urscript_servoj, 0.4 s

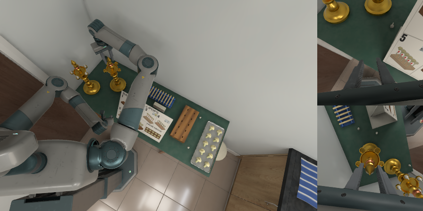R joints 95 25 -89 80 94 -94 -157, 696 -140 367, 0 0 -100, -52 85 0, 40. L joints 73 -11 -124 119 42 -98 146, 370 -88 87, 50 4 -87, 8 -100 0, 39. Torso joints 851. Base. Camera 51 -370 1227, 33 -10 -94, -6 -99 9
servoj([1.6642, 0.4416, -1.5578, 1.3921, 1.6395, -1.6384, -2.7342]) # right
rq_move(176) # right
servoj([1.2714, -0.1952, -2.1694, 2.0724, 0.7296, -1.7081, 2.5423]) # left
rq_move(178) # left
set_torso([0.851])
set_base([0.000, 0.000, 0.0000])

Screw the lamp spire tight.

servoj([1.6634, 0.4425, -1.5557, 1.3947, 1.6394, -1.6395, -2.7673]) # right
rq_move(255) # right
servoj([1.2714, -0.1950, -2.1696, 2.0733, 0.7295, -1.7086, 2.5430]) # left
set_base([0.000, 0.000, 0.0003])
